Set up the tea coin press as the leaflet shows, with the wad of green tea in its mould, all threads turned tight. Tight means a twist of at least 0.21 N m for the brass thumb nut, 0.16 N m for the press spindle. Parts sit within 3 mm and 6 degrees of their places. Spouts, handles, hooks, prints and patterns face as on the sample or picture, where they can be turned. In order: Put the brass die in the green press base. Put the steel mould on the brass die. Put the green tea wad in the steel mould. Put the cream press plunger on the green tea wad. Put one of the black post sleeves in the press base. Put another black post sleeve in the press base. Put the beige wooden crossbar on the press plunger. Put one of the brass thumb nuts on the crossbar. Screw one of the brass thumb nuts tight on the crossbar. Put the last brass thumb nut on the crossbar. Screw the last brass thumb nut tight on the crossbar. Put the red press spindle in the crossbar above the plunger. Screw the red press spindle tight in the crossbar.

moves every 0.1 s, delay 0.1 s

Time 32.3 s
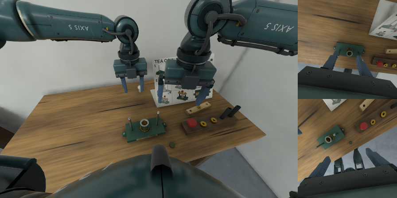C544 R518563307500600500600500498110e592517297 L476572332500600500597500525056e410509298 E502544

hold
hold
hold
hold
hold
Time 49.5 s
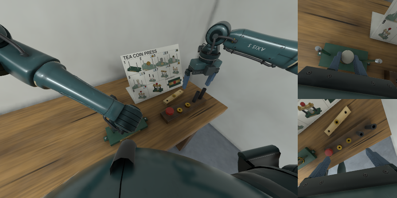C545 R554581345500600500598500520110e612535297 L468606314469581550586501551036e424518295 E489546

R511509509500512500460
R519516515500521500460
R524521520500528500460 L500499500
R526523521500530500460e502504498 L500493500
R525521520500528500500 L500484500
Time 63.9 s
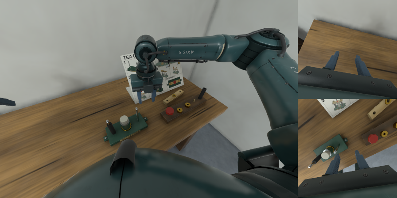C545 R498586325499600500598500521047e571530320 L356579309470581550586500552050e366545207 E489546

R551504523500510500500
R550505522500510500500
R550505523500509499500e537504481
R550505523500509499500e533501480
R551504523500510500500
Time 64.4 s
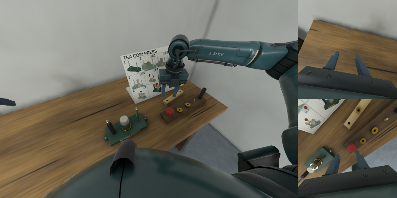C545 R524588337499600500600501505047e594533312 L356579309470581550586500551050e366545207 E489546

R550504522500510500500
R551504523500509500500
R550505523500509499500
R549505523500509499500
R550505523500510500500
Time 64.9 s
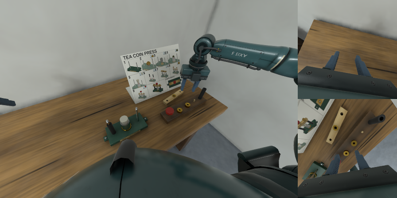C545 R550591350500600500599500487047e608536302 L356579309470581550586500552050e366545207 E489546

R550504523500510500500
R549504522500509500500e509501490
R543504520500508500500e505498494
R536504516501507500500
R526503512501505499500
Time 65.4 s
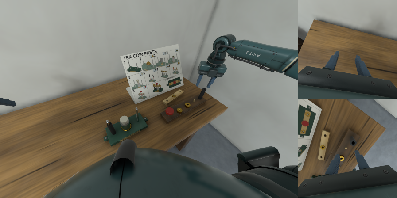C545 R575593361499600500596501472047e613537296 L356579309470581550586500552050e366545207 E489546

R517501508500503499500
R508500504
R503500501500501500500
hold
hold
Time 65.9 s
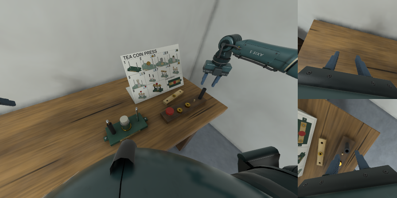C545 R581593364500600500595500467047e613537296 L356579309470581550586500552050e366545207 E489546

R499507501500500500490
R499515501
R499520501
R500521501
R500521501
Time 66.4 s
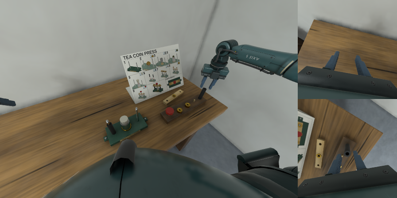C545 R581600365499600500595500467037e613539296 L356579309470581550586500552050e366545207 E489546

R500519500
R500513500
R500507500
R500504500
R500504500
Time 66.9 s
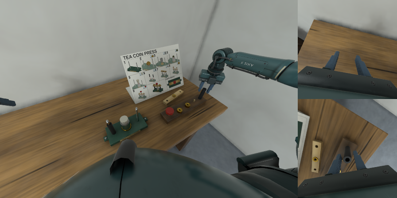C545 R581607365499600500595501467037e613542297 L356579309470581550586500552050e366545208 E489546

hold
hold
R500500500501500500463
hold
R500500500500500500500
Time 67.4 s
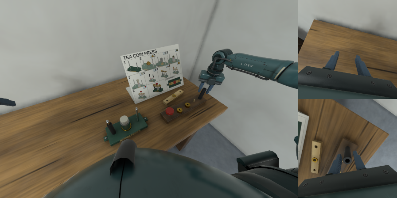C545 R581608365500600501595501467031e613542297 L356579309470581550586500552050e366545207 E489546

hold
hold
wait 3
R500492500
R500484500
R499477499500499500500
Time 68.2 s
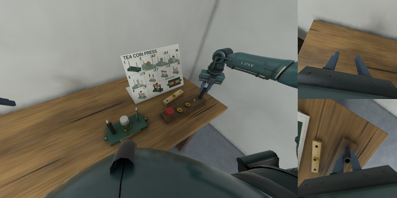C545 R581606365499600500595501468021e613542297 L356579309470581550586500552050e366545207 E489546

R496475498500497500500
R486477494500495500500
R475482489500493500500
R463485485500490500500
R455486481500488500500
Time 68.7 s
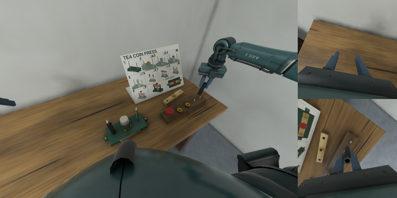C545 R574595361499600501597501475021e613539296 L356579309470581550586500552050e366545207 E489546

R451486480500488500500e491490509
R451486479500488500500
R452487479499488500500
R451488479499488500500
R451488480500488500500
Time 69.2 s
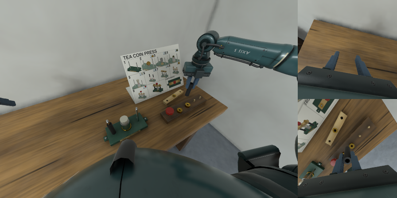C545 R549588350500600500600500497021e608535301 L356579309470581550586500552050e366545208 E489546

R451488479500487500500
R451488480500488500500
R451488480500488500500
R451488479500488500500e468488518
R452488479500488501500e465489517
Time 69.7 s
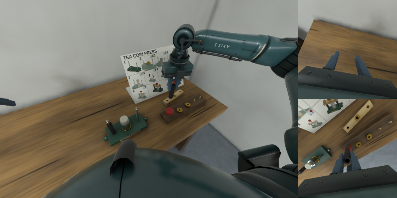C545 R523581339500600501598500520021e595531311 L356579309470581550586500552050e366545207 E489546

R451488479499488501500e463489516
R451489480500488500500
R451488480500488500500
R453489480500488500500
R457489482500489501500
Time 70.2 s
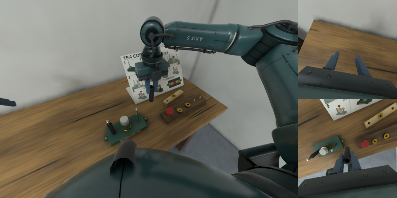C545 R498576328500600500592500540021e575526319 L356579309470581550586500552050e366545207 E489546

R464491485500491501500
R475494489500494501500
R484496493500496500500
R492498497
hold
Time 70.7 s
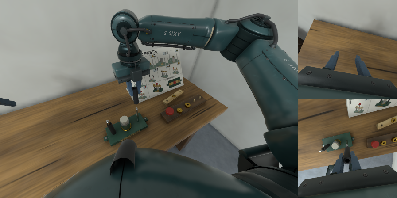C545 R484572322500600500586500551021e559524321 L356579309470581550586500552050e366545207 E489546

hold
hold
hold
R500508500
R500516500
R501520500e502506501
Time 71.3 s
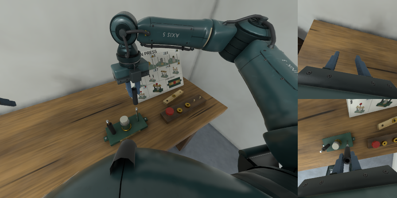C545 R483574322500600500586500551021e559524321 L356579309470581550586500552050e366545208 E489546

R501518500
R500515500
R500512500
R500510501
R500509500
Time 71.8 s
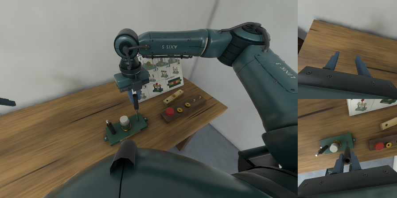C545 R483582322500600500586500551021e559527321 L356579309470581550586500552050e366545207 E489546

R500509500
R500510500
R500516500
R500523500
R500528500
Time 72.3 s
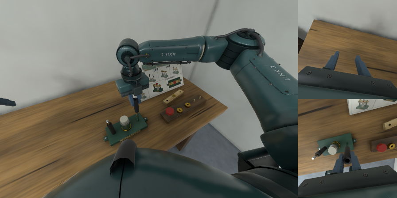C545 R483589322500600500586500551021e559530322 L356579309470581550586500552050e366545208 E489546

R499529500
R499530500
R499529501
R500523500
R500516500
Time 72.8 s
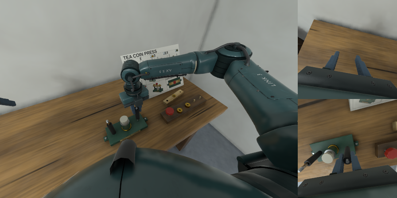C545 R483604322500600500586500552021e558538323 L356579309470581550586500552050e366545207 E489546

R500510500
R500507500
R500506500
R500506500
R500505500
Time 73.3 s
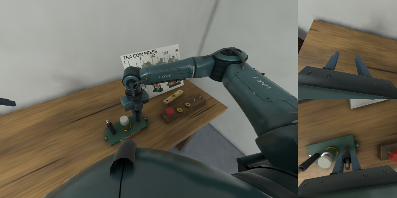C545 R483609322500600500586500552021e558541323 L356579309470581550586500552050e366545207 E489546

R500505500
hold
hold
hold
R501502500500500500513
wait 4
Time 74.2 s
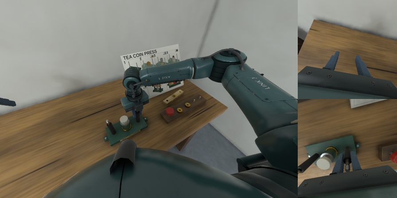C545 R483610322500600500586500552021e558542323 L356579309470581550586500552050e366545208 E489546

hold
R500501500
hold
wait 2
R500495500
R500487500
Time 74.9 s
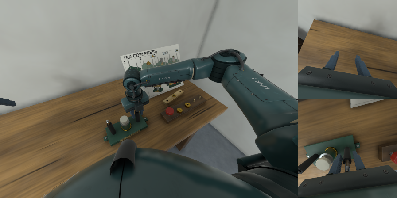C545 R483611322500600500586500552034e558542323 L356579309470581550586500552050e366545207 E489546

R500478500
R500470500
R499466500500501500500
R500464500500504500500
R502467502499507500527e502481498
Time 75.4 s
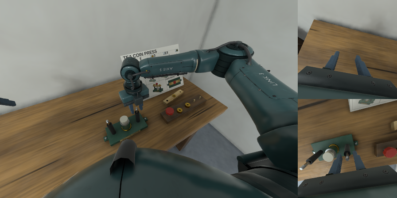C545 R483599322500600501586500551034e559536323 L356579309470581550586500552050e366545207 E489546

R505473504499510500500
R513484511500513500500
R522496519500516500500
R531506527500520500500
R537515532500523500500
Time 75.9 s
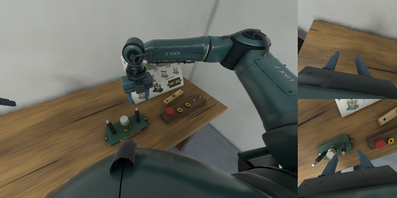C545 R488588326499600500594500533061e564530322 L356579309470581550586500552050e366545208 E489546

R540519534500525500500
R540521535500526500500
R540522535500526500500
R540523534500525500500
R540523534500525500500e519507493
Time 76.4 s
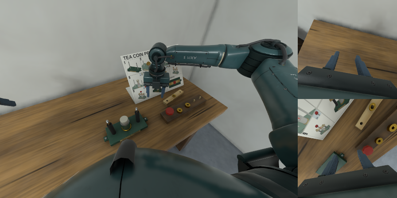C545 R508597344499600500599501489061e579536319 L356579309470581550586500552050e366545207 E489546

R539523534500526500500
R538522533500526500500
R539522533500525500500
R537522532500524500500
R532519528500521500500
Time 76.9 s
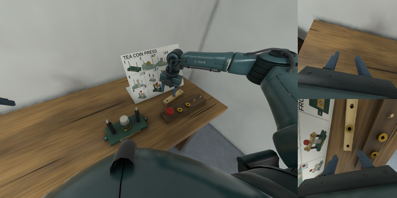C545 R528608362499600500584500446061e587541316 L356579309470581550586500552050e366545208 E489546

R525515522501516500500
R517510515501511500500
R510505509500507500500
hold
hold
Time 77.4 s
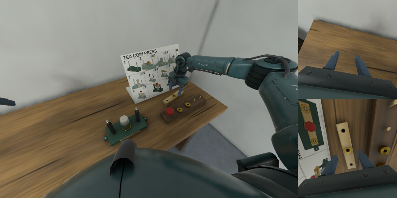C545 R540615372499600500566501425061e588545315 L356579309470581550586500552050e366545208 E489546

hold
R500500500
R500504500501500499490
R501512499
R501519499
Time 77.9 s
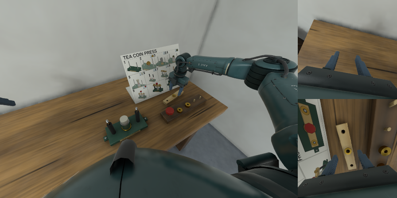C545 R540616372500600501566501425057e588545315 L356579309470581550586500552050e366545208 E489546

R501522499
R500520500
R500515500
R500509500
R500506500
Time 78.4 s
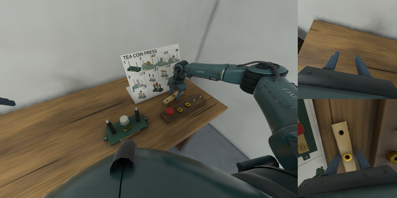C545 R540626372500600500566501425051e587549316 L356579309470581550586500552050e366545208 E489546

R500504500
hold
hold
R500500500500500500460
R500500500500500500460
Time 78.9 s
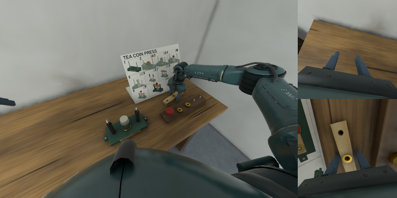C545 R540627372500600501566501425049e586550316 L356579309470581550586500552050e366545208 E489546

R500500501500500500460
R500500500500500500464
hold
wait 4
R500492500
R500483500
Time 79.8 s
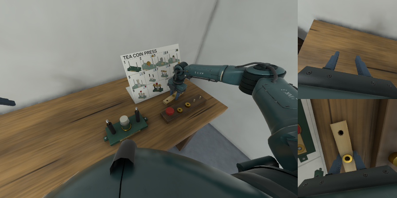C545 R540627372500600501566501425036e586550316 L356579309470581550586500552050e366545208 E489546

R499472500
R497465496500501500500
R489465488500502500500
R481470479499502500500
R472478471499502500500e501486499
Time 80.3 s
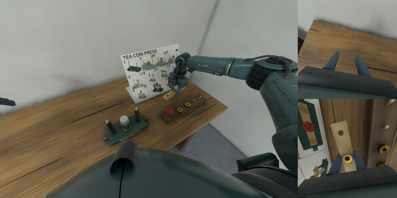C545 R539614370500600501565501424036e589544315 L356579309470581550586500552050e366545207 E489546

R467483466500502500500e498487501
R466486460500502500500
R469488458499502500500
R472488457499503500500
R473488456500503500500
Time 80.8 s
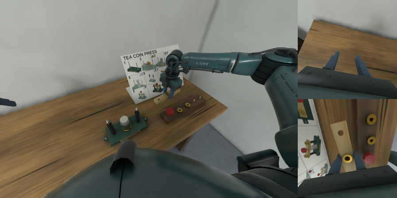C545 R523605351500600501562500422036e589539315 L356579309470581550586500552050e366545207 E489546

R475488454500502500500
R477488453500502500500
R477488453499502500500
R476488454499503500500e484490506
R472488456e477488508
